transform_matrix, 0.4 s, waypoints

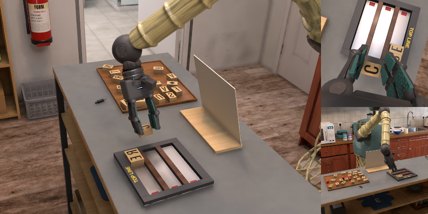R 784 -270 99, -6 42 -90, 99 -8 -10, 41. Base. Camera 1303 589 752, -47 -72 -51, -85 53 4
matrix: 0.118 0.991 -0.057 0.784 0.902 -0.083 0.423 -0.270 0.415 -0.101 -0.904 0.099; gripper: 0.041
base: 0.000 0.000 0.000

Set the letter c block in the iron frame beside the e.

matrix: 0.137 0.989 -0.063 0.844 0.898 -0.098 0.429 -0.189 0.418 -0.115 -0.901 0.089; gripper: 0.031
